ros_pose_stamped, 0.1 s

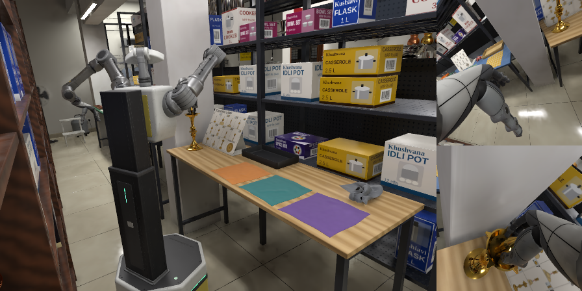R 571 129 277, 0 0 -100, 97 23 0, 37, tips 14 24 134, 26 77 135, 7 77 135, -11 43 71. L 100 652 270, 0 0 -100, -100 0 0, 104, tips 9 10 133, 25 -112 135, 7 -113 135, -11 -113 131. Base. Camera -986 -1153 597, 79 54 -28, 55 -83 -6
right_pose: {position: {x: 0.5706, y: 0.1294, z: 0.2769}, orientation: {x: 0.620, y: 0.785, z: -0.002, w: 0.001}}
right_gripper: {position: 0.0368}
right_thumb: {thumb_x: 0.0143, thumb_y: 0.0242, thumb_z: 0.1338}
right_index: {index_x: 0.0259, index_y: 0.0772, index_z: 0.1352}
right_middle: {middle_x: 0.0065, middle_y: 0.0772, middle_z: 0.1350}
right_ring: {ring_x: -0.0107, ring_y: 0.0433, ring_z: 0.0709}
left_pose: {position: {x: 0.0998, y: 0.6515, z: 0.2698}, orientation: {x: 0.707, y: -0.707, z: 0.000, w: 0.001}}
left_gripper: {position: 0.1037}
left_thumb: {thumb_x: 0.0088, thumb_y: 0.0099, thumb_z: 0.1331}
left_index: {index_x: 0.0249, index_y: -0.1125, index_z: 0.1348}
left_middle: {middle_x: 0.0065, middle_y: -0.1125, middle_z: 0.1353}
left_ring: {ring_x: -0.0113, ring_y: -0.1132, ring_z: 0.1313}
base: {forward: 0.0000, left: 0.0000, turn_left: 0.000}

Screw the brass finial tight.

right_pose: {position: {x: 0.5710, y: 0.1294, z: 0.2765}, orientation: {x: 0.501, y: 0.866, z: 0.000, w: -0.003}}
right_gripper: {position: 0.0367}
right_thumb: {thumb_x: 0.0141, thumb_y: 0.0243, thumb_z: 0.1338}
right_index: {index_x: 0.0258, index_y: 0.0768, index_z: 0.1351}
right_middle: {middle_x: 0.0065, middle_y: 0.0771, middle_z: 0.1350}
right_ring: {ring_x: -0.0107, ring_y: 0.0433, ring_z: 0.0710}
left_pose: {position: {x: 0.0999, y: 0.6516, z: 0.2697}, orientation: {x: 0.707, y: -0.707, z: 0.000, w: 0.002}}
base: {forward: 0.0001, left: 0.0002, turn_left: 0.000}
